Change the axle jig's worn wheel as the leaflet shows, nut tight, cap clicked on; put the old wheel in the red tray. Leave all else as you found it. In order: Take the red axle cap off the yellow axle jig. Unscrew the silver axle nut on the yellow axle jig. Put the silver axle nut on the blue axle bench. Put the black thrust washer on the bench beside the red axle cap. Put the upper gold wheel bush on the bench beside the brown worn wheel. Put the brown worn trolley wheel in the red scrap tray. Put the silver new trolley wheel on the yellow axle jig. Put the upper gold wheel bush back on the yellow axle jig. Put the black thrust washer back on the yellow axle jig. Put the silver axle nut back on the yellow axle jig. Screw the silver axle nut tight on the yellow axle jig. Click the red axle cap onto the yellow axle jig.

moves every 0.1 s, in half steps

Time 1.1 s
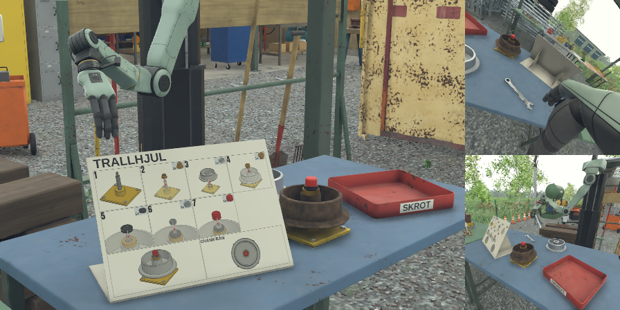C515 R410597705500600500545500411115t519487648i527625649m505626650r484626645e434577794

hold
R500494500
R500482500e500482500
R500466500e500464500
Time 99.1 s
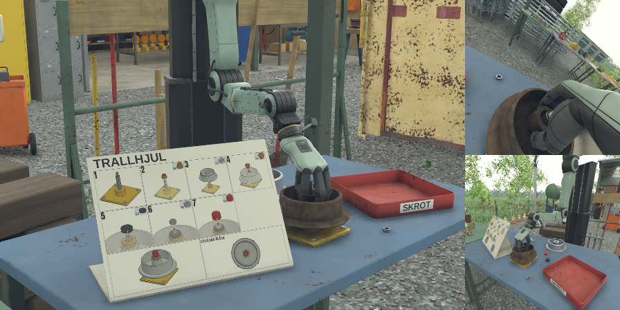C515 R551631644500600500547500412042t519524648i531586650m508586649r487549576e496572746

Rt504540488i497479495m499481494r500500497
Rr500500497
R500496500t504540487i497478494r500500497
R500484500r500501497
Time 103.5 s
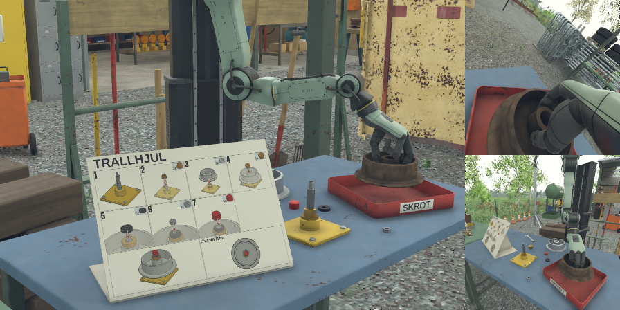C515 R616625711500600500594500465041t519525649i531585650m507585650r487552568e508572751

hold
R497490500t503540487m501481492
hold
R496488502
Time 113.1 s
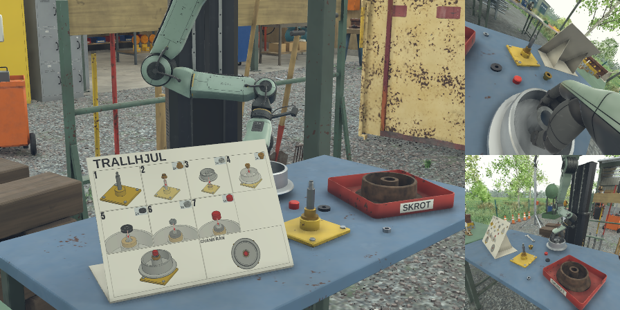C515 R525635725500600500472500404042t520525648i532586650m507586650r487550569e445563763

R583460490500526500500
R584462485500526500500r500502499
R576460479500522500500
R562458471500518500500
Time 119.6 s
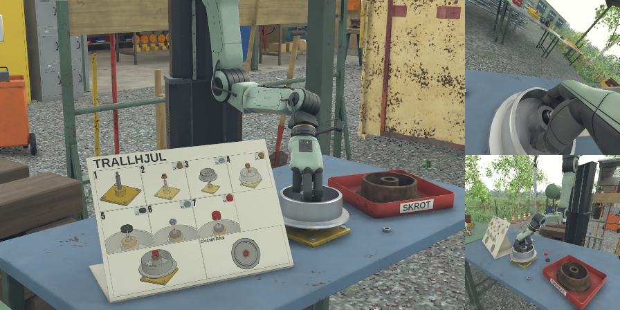C515 R551631644500600500494500400052t519520648i531591650m507591650r487552568e500572745

R500480500t501495500i500506500m501506500r500497508
R500458500t501499500i500501500m501502500r500498507
R500440500t500501500r500499505
R500430500m500499500r500500504
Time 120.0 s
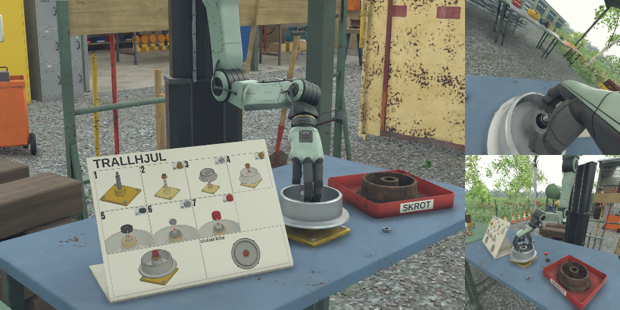C515 R551623644500600500494500400062t520516648i530596650m508597650r487548577e500572745

R496430502500504500500
R491440506500508500500
R472464517502522501500
R453488530502540501500
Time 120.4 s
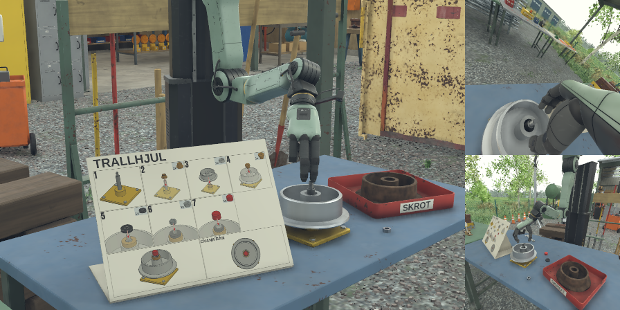C515 R548611646500600500485500401061t520516648i530596650m508596650r487548580e500572745

R433512542500556500500
R422530551500566500500
R416538555502570501500
R415538554502570501500
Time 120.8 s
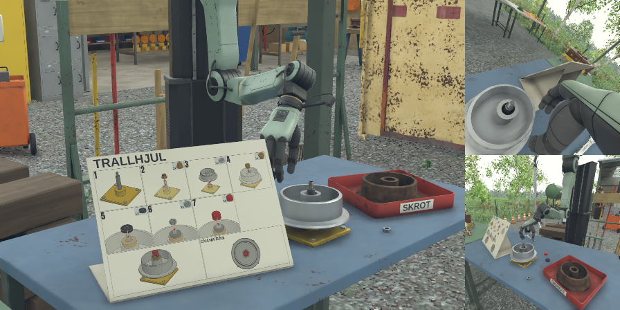C515 R532615656501600499442500419061t519516648i530596650m508596650r487548580e495573752

R416538552500570503500
R423542550502566504500
R446556535503544502500
R471568518502522501500
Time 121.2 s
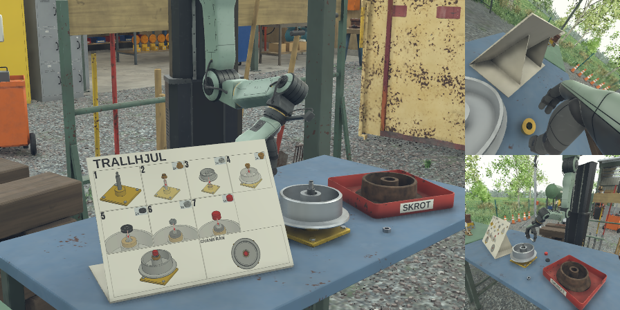C515 R516625666501600499412500452061t519516648i530596650m508596650r487548580e492573756

R488560506502510501500
R496544502
R500522500
hold
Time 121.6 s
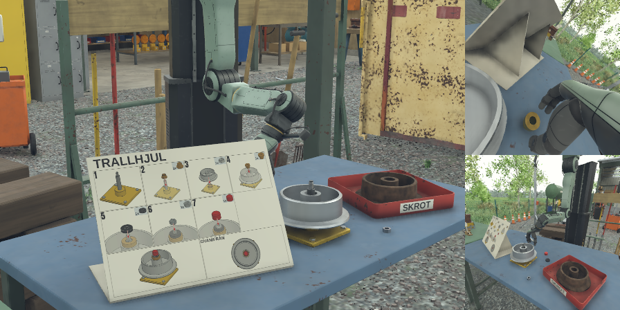C515 R515635667500600500410500456061t519516648i530596650m508596650r487548580e492573755

R500500500
hold
hold
hold
R501502498
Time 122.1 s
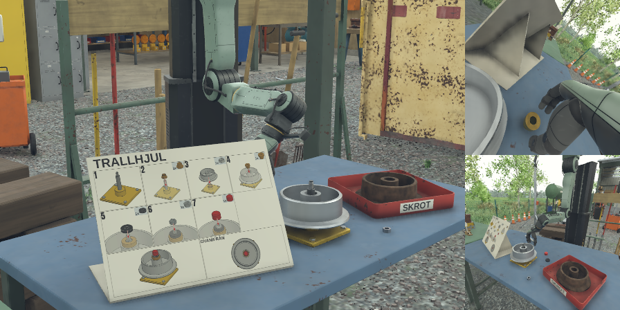C515 R515635667500600500410500456061t519516648i530596650m508596650r487548580e492573755

R500502497
hold
hold
hold
R497514490t500501500
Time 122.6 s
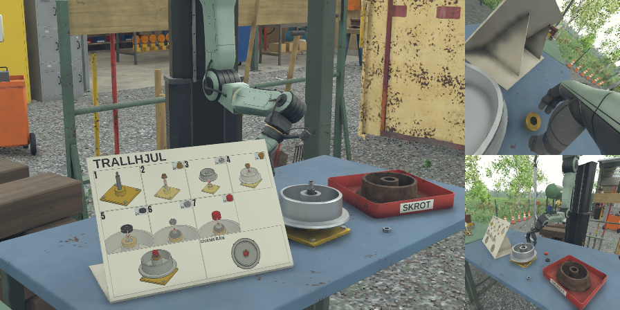C515 R515635666500600500410500456061t519516648i530596650m508596650r487548580e493573755

R493528482t500506500i500497500m500497500r500500499
R494532488499500502500t500501500i500499500m500499500r500500501
R498530496t500504500i500498500m500498500r500500499
R500518500t500499500r500500501
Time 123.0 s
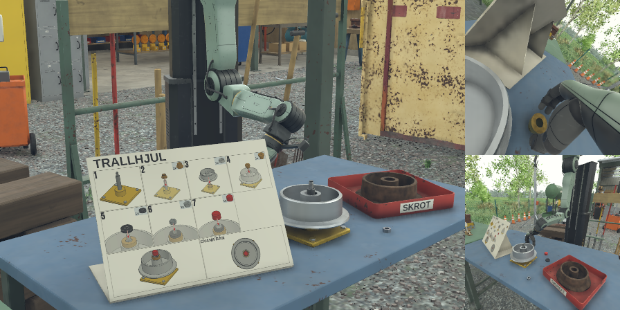C515 R514642664499600500410499456056t520519649i530594650m508594650r487548580e494573753

R500506500
R500500500
hold
Rt500501500i500498500m500498500
Rt500505500i500495500m500495500
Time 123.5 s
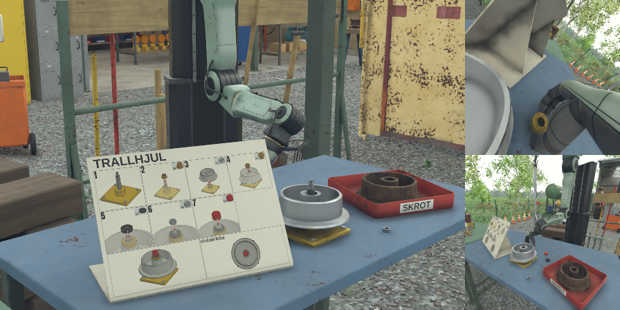C515 R514643664499600500410499456055t519519649i530593650m508593650r487548580e494573753

R500500500500498500500t500509500i500492500m500492500
Rt500511500i500490500m500490500
Rt500510500i500489500m500489500
Rt500499500i501500500m501500500r500500499
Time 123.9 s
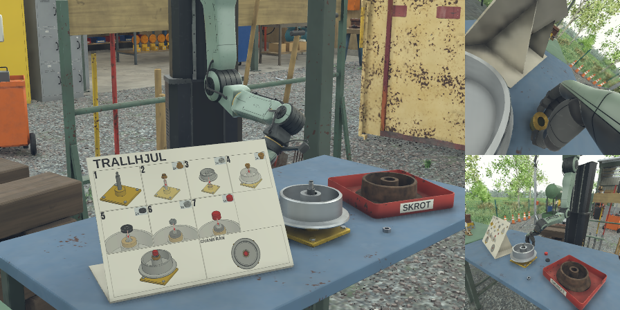C515 R514643664499600500411499455037t520527649i531583650m508584650r487548580e494573753

Rt500504499i500500499m500499499r500500498
Rt501511497i499498498m500497497r500500496
Rt501514497i499494499m500494498
Rm500494498r500500496
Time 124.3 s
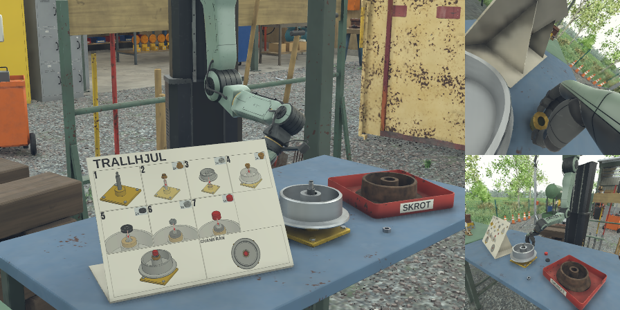C515 R514643664499600500411499455036t520528648i530584649m508585649r487548577e494573753

R500496500t501513497i499492499m500492498r500500497
R499480502t501514497m500491498r500500497
R500458500r500501497
R500440500r500501497
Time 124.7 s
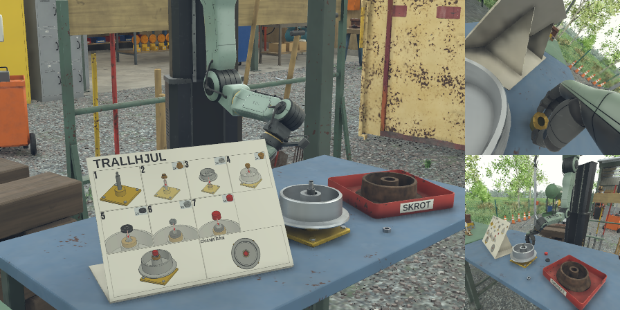C515 R514638664499600500411499455036t520528648i530583650m508584650r487549573e493573754

R500430500
R504428498r500501497
R508430496500498500500
R517434490500494500500
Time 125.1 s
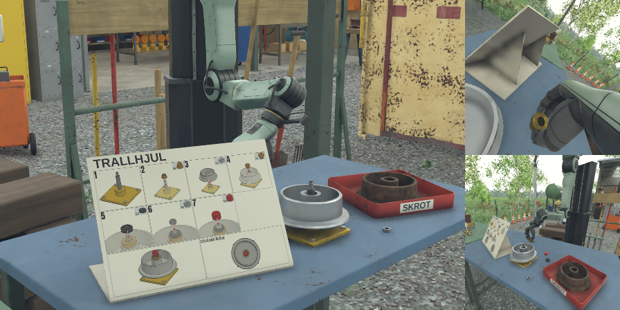C515 R514623663500600499411499454036t520528648i530583650m508584650r487550569e493573754

R526440485502490501500r500501498
R541446476502484501500
R557450468500476500500
R573456460500470500500
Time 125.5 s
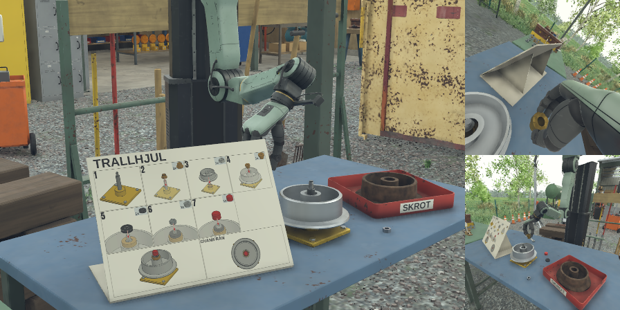C515 R523611658499600499417499444036t520528648i530583650m508584650r487551567e498573748

R585462454501466498500
R590464450501464498500
R587464450498464499500
R576476459498470499500
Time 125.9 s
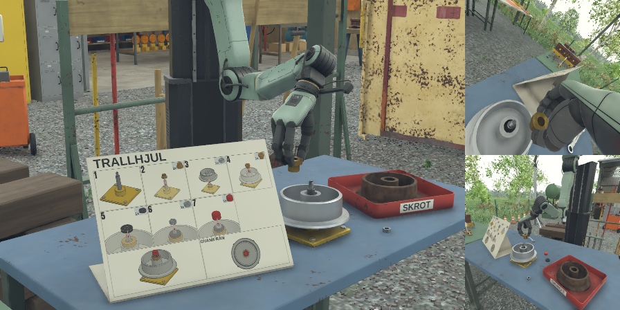C515 R543602648499600500435499424036t520528648i530583650m508584650r487551567e507570738

R558492469498476499500
R530512483500486497500
R509526494
R497522500
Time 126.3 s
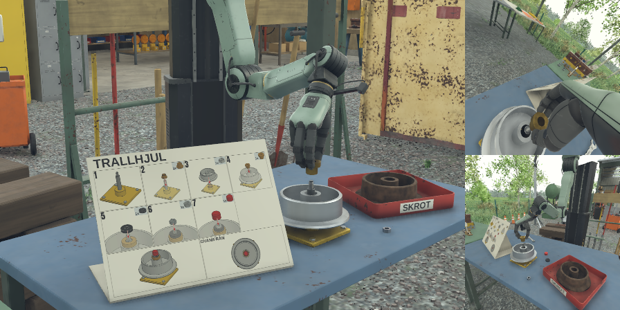C515 R551604644500600500445500417036t520528648i530583650m508584650r487551567e511568735

R497506500
hold
hold
R502514501
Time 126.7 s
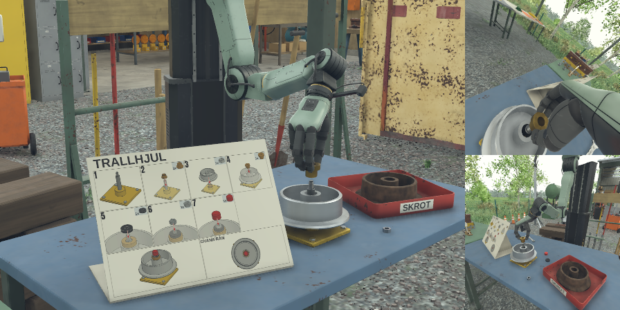C515 R551605644500600500444500417036t520528648i530583650m508584650r487551567e510569735

R502528501
R499534502
R500536500
R500536500
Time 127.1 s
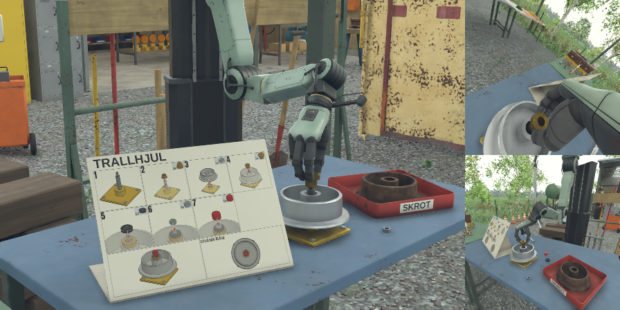C515 R551613644500600500444500417036t520528648i530583650m508584650r487551567e509569736

R500532500
R499526502
R499522502
R500520500
